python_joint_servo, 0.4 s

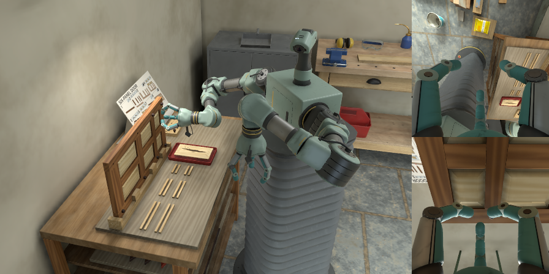R joints 45 60 -73 136 26 -137 84, 497 -394 1109, 82 -57 -9, 53 69 50, 28, tips 0 -22 132, 19 11 132, -19 11 132. L joints 117 60 -87 120 -114 134 14, 372 291 1235, 0 0 -100, 100 0 0, 80, tips 0 48 146, 41 -24 147, -41 -24 147. Torso joints 462. Base. Camera 823 1202 2012, -27 -80 -53, -94 33 -3
right.servo_j([0.790, 1.050, -1.269, 2.380, 0.461, -2.393, 1.460])
right.gripper.move(0.028)
right.move_thumb(0.000, -0.022, 0.132)
right.move_index(0.019, 0.011, 0.132)
right.move_middle(-0.019, 0.011, 0.132)
left.servo_j([2.043, 1.040, -1.510, 2.089, -1.990, 2.338, 0.251])
left.gripper.move(0.080)
left.move_thumb(0.000, 0.048, 0.146)
left.move_index(0.041, -0.024, 0.147)
left.move_middle(-0.041, -0.024, 0.147)
torso.move(0.462)
base.move(0.000, 0.000, 0.000)

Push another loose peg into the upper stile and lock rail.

right.servo_j([0.783, 1.342, -1.302, 2.427, 0.595, -1.982, 1.407])
left.servo_j([2.042, 1.039, -1.511, 2.087, -1.991, 2.338, 0.249])
left.move_thumb(0.000, 0.047, 0.147)
left.move_index(0.042, -0.024, 0.147)
